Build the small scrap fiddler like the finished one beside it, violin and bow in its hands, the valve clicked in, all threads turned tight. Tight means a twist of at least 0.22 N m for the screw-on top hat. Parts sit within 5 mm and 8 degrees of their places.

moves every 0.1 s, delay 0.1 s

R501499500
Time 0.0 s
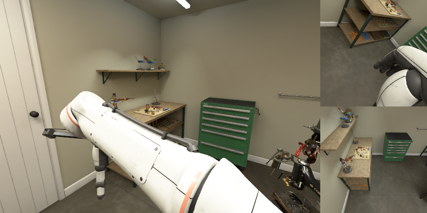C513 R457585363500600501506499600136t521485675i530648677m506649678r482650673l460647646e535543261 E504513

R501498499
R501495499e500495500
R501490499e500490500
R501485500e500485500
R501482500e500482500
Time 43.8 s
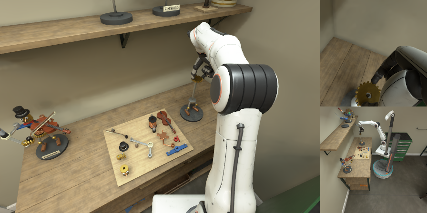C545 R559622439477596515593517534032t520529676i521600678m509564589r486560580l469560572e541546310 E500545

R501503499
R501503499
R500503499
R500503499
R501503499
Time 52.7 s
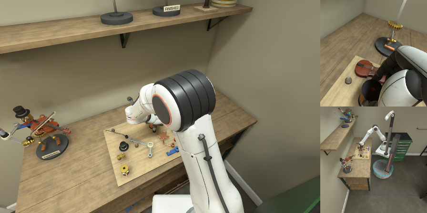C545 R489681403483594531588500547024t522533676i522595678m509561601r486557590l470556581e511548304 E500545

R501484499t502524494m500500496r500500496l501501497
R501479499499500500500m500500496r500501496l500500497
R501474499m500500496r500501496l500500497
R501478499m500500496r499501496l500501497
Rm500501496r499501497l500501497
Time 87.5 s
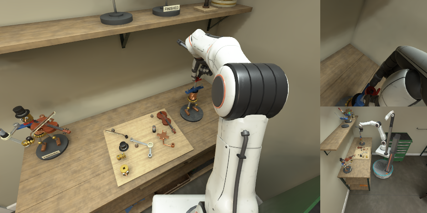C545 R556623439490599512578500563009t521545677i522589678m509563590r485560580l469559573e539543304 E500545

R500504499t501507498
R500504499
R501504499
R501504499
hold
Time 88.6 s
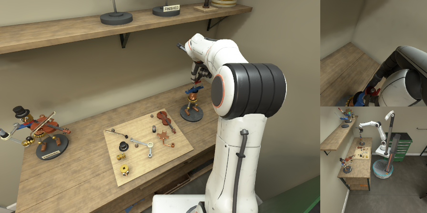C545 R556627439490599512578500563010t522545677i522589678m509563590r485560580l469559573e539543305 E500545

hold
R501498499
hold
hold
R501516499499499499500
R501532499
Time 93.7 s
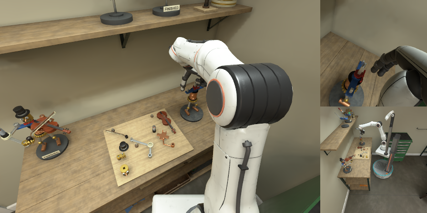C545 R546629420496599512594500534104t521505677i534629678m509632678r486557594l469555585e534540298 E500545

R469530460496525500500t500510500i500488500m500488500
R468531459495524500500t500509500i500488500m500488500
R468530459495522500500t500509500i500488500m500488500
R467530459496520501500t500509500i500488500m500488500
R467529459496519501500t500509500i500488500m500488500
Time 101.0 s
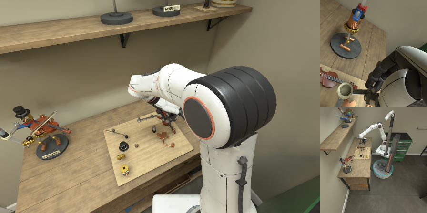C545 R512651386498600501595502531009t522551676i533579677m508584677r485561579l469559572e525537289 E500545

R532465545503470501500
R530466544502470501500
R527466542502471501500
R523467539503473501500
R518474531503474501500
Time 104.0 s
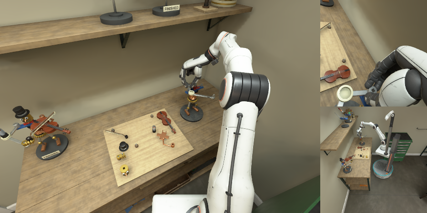C545 R545632432500600493410503544009t521551676i533577677m509585677r485561579l469559572e554561326 E500545

hold
hold
hold
R500500498500503500500t502531487i498491496
R499502498500507499500
R499503498500506499500
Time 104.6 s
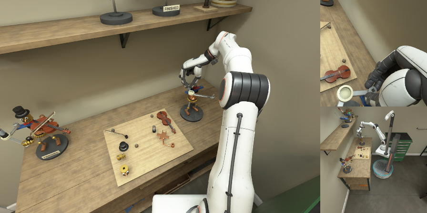C545 R544632431500600493411503546009t521551676i534578677m509585677r485561579l469559572e553560325 E500545

R499504498
R501504499
R501503499
R500503499
R500504499
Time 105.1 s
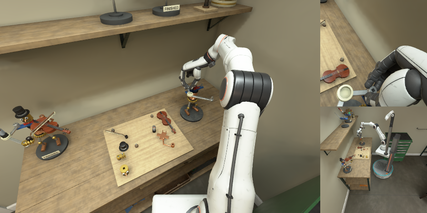C545 R544635431500600493414504550009t521551676i534578677m509585677r485561579l469559572e553558323 E500545

R500504499
R500504498
R500504498
R500503499
R500503499
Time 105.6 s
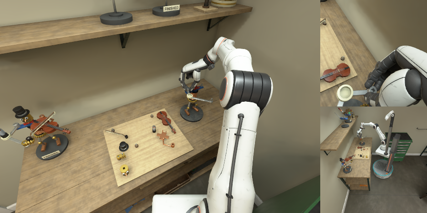C545 R544638431500600493414504550009t521551676i534578677m509585677r485561579l469559572e553559323 E500545

R500504499
hold
hold
hold
R500500499t501518494i499495498m499490496
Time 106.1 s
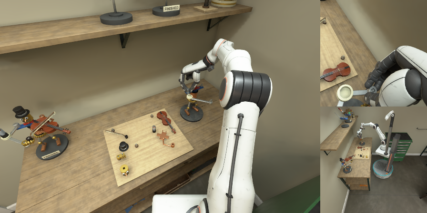C545 R544640431500600493414504550009t521551676i534578677m509585677r485561579l469559572e553559324 E500545

Rt500502500i500499500m500499500
Rt500499500i500501500m500501500
Rt500499500i500502500m501502500
Rt500499499i500502500m500502500
Rt500499499i500503500m500502500
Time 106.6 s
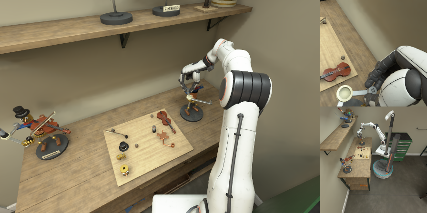C545 R544640431500600493414504550013t521548677i534579677m509587677r485561579l469559572e553559324 E500545

Rt500492499i500511500m500509500r500499502l500499502
Rt500490500i499514500r500497509l501497508
Rt500492501i499510501m500505501r501499507l500498506
Rt500497501m500499501r501499504l501497505
R500498498500503500500t500500501i500500501r500497505l501498504
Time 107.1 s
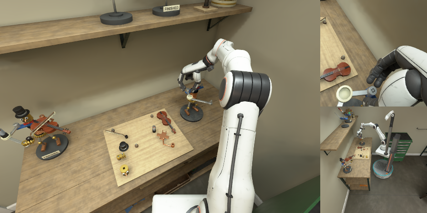C545 R544640431500600492414504550034t521539676i534593677m509596677r486559586l469557578e553559324 E500545

R500495499500509500500t500501500r500497505l502498504
R500491499501516500500r500499506l501500502
R499488499501523500500r500500503l501500502
R499485499501527500500r500501502
R499485499502528499500l500500502
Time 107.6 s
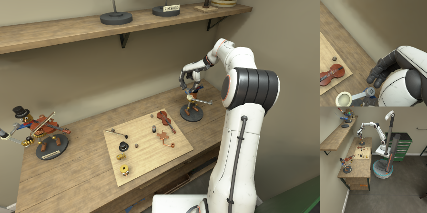C545 R544637431498600493427504569033t521539677i534593678m509593678r486556593l470555582e551553318 E500545

R499486498502529499500
R498486497501529499500l500501501
R498487496501528499500
R498490494501527499500
R498492492501525498500
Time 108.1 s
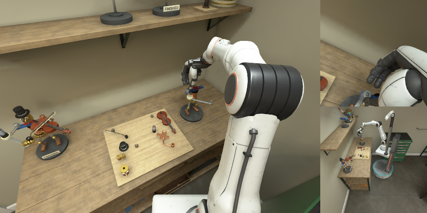C545 R543630431495600496474503596032t521539677i534593678m509593678r486557594l470555584e545542303 E500545

R497493490501524498500
R497495488501524498500
R497497486500523498500
R497498484500523498500
R496499480500524498500
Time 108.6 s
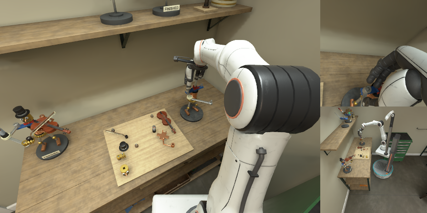C545 R542627426495600499520502598032t521539677i534593678m509593678r486557594l470556585e540537293 E500545

R496501477500525498500
R495502474499526498500
R495504471499528498500
R494507469499529498500
R493510468499529498500
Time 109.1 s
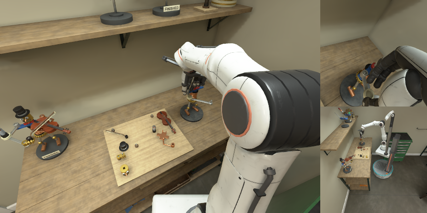C545 R539628414496600502564501577032t521539677i534593678m509593678r486557594l470556585e536535285 E500545

R492513468498529499500
R491516468498529499500
R489520468498529499500
R488523468497529499500
R487528468497529499500
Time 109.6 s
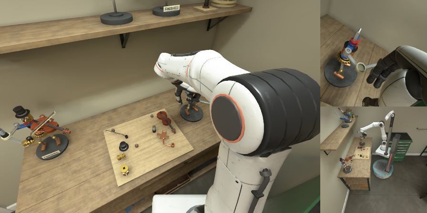C545 R534636397498600504595500532032t521539677i534593678m509593678r486557594l470556585e532535286 E500545

R485531468497529499500
R483535468497530500500
R481539469498529500500
R481541470498529500500
R482541469498529500500
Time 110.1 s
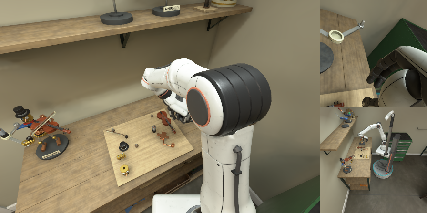C545 R525654380501600503598500478032t521539677i534593678m509593678r486557594l470556585e525540297 E500545

R484540469498529501500
R485539470498529501500
R489532475498525501500
R495523482498518501500
R499513489498510502500
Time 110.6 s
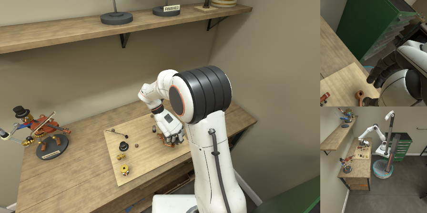C545 R517675365502600501573499432032t521539677i534593678m509593678r486557594l470556585e519548309 E500545

hold
hold
hold
hold
hold
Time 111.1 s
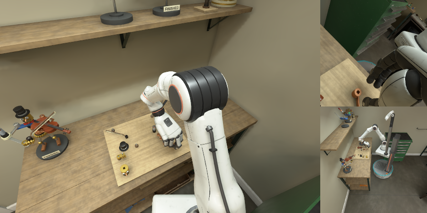C545 R516679363501600499567499426032t521539677i534593678m509593678r486557594l470556585e519549311 E500545

hold
R502500499
hold
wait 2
R507504505501501500500
R512511510
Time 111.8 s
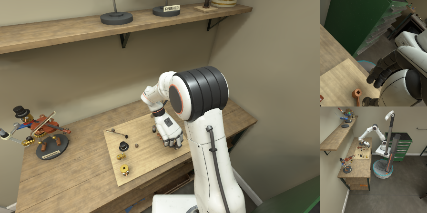C545 R517679363500600499567499426032t521539677i534593678m509593678r486557594l470556585e519549311 E500545

R510519507
R504524502
R500521499
R500516499
R501508499
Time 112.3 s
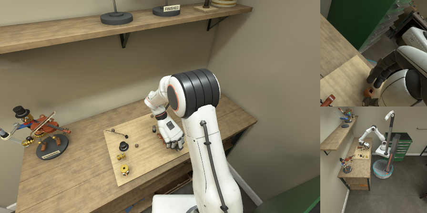C545 R519690366501600499566499425032t521539677i534593678m509593678r486557594l470556585e519554317 E500545

R501501499
hold
hold
Rt500502500i500497500m500497500
Rt500505500i500495500m500495500
Ri500495500m500494500
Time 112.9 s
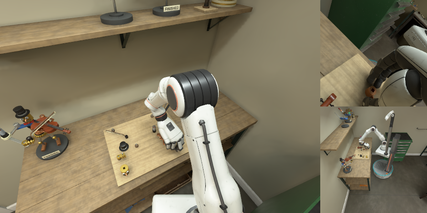C545 R520691366500600499566499425032t521540676i534593678m509593678r486557594l470556585e519555318 E500545

Rt500504500i500495500m500494500
Rt500504500i500495500m500494500
Rt500504500i500494500m500494500
Rt500504500i500494500m500494500
Rt500499500i500494500m500500499
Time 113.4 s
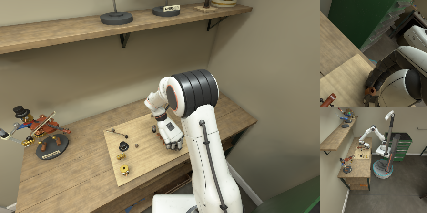C545 R520691366500600499566499425017t521546677i534584678m509584679r486557594l470556585e519555318 E500545

Ri500494500
Rt500507498i499497499m500495498
Rt502520494i498493496m499489496r499501497l500500497
Rt503528491i498490495m499486495r500500496l501500496
Rr500500496l501501496
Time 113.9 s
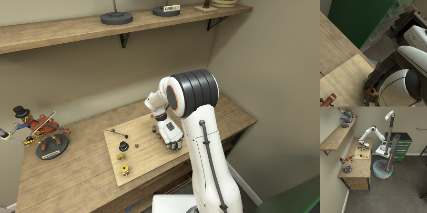C545 R520691366500600499566499425012t521547676i533579678m509582678r486557593l470556584e519555318 E500545

R501496499t502524492r500500496l501501496
R501492499m499487494r500500496l501501496
R501486499r500501496
R501482499r500501496l500501497
R501478499t502525491i497489496m500487494r499501496l500501497
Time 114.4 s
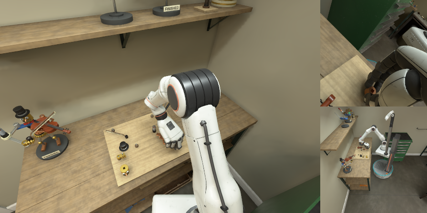C545 R520688366500600499566499425010t522549676i534579677m508581678r486557586l470557577e519554317 E500545

R500477499t502529489i497488495m500485493r499501496l500501497
R500484499t503532488i496486495m500483492r499501497l500501497
Rt503533487i496485494r500502497
Rl500501498
Rm498482491r500502499
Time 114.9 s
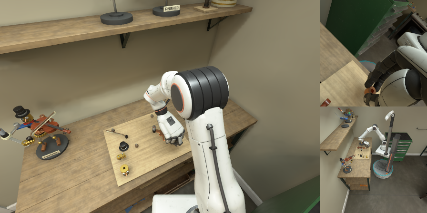C545 R519680366500600500566499425010t522549676i534578678m510582678r486559581l469559573e521550313 E500545

R501498500500499500500
R502493504500496500500
R503487510500493500500
R505479517500488500500
R509472522500483500500
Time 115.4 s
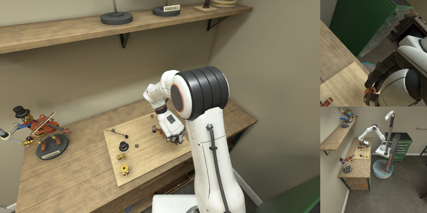C545 R520677368501600499571499429009t522549676i534579678m509581678r486561580l469559572e520550312 E500545

R515466527501478501500
R522463529501473501500
R527461530500472500500
R529461529501471499500
R530463528501471499500
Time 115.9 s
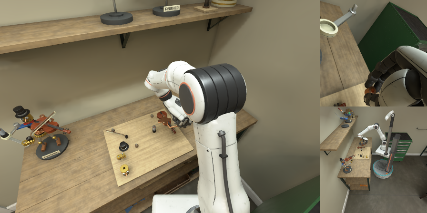C545 R529659383500600498594500466009t522549676i534579678m509581678r486561580l469559572e525544305 E500545

R531464528501471500500
R532465529501472500500
R531466529501472500500
R529469531501471499500
R528472533502471500500
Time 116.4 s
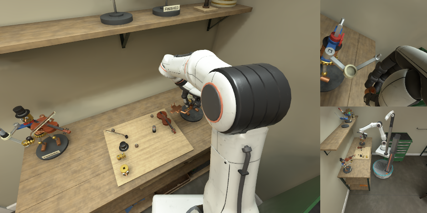C545 R546640399500600498598500520009t522549676i534579678m509581678r486561580l469559572e532538294 E500545

R526476535502471500500
R525478536502471500500
R523482537502472500500m499481490r499501499
R521485539502472501500
R518490535502472501500
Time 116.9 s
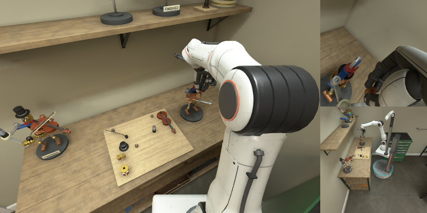C545 R560628419502600498573500568009t522549676i533579678m509581678r486561580l469559572e539538294 E500545

R516493531502472500500
R512496525502474500500
R509497521502475501500
R507500517502476501500
R505502514502476501500
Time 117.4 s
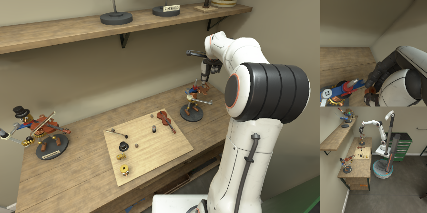C545 R567625435503600498530501595009t522549676i533579678m509581678r485561579l469559572e545542302 E500545

R503504511502475502500
R502505509502475502500
R502506508501474501500
R500507507501473501500
R500508507500472502500
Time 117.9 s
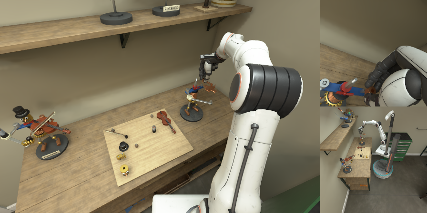C545 R569627441504600501482500598009t522549676i533579678m509581678r485561579l469559572e552547310 E500545

R500508506500472502500
R500508505500474502500
R499506503500481501500
R499503502500488501500
R499501500
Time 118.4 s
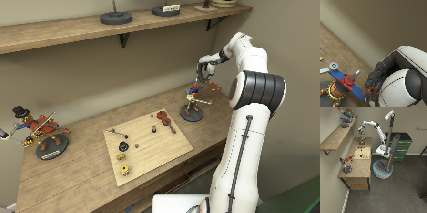C545 R569631444503600503439500579009t522549676i533579678m509581678r485561579l469559572e559559322 E500545

hold
Rt502532488i497486495m499480490
hold
hold
R499499499
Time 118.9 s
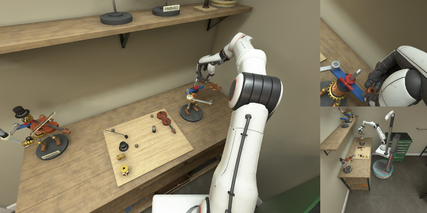C545 R569632445502600503435500576009t521549676i534578678m509581678r485561579l469559572e560561324 E500545

hold
R498498499
hold
hold
hold
R500500498
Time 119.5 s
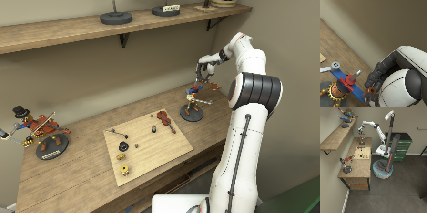C545 R569632445502600503435500576009t521549676i534578678m509581678r485561579l469559572e560561323 E500545

R500501497500501501500
R500503497
R500503498
R500504499499500500500
R500504499
